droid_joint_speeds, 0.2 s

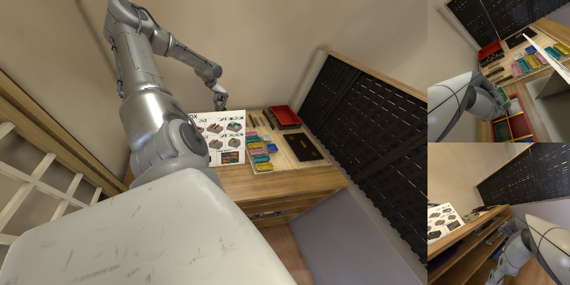R joints -60 5 10 138 91 -68 -27, 138 -165 56, 0 85 -52, 99 8 14, 104, tips 9 -10 133, 25 112 135, 6 113 135, -11 113 131. L joints 40 112 -74 100 121 -31 -20, 414 696 200, -19 -2 -98, -98 9 19, 0, tips 17 -42 135, 25 -57 134, 6 -56 133, -11 -43 71. Torso joints 846. Base. Head 64 48. Camera 84 73 693, 29 60 -75, 90 -43 0

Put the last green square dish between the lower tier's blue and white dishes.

[0.00, 0.00, 0.00, 0.00, 0.00, 0.00, 0.00, 0.00, 0.000, 0.000, 0.000, 0.000, 0.000, 0.000, 0.000, 0.000, 0.000, 0.000, 0.000, 0.000, -0.12, -0.02, -0.24, -0.34, 0.90, -0.13, -1.49, 1.00, 0.000, 0.000, 0.000, 0.000, 0.000, 0.000, 0.000, 0.000, 0.000, 0.000, 0.000, 0.000, 0.000, 0.000, 0.000, 0.00, 0.00, 0.00]
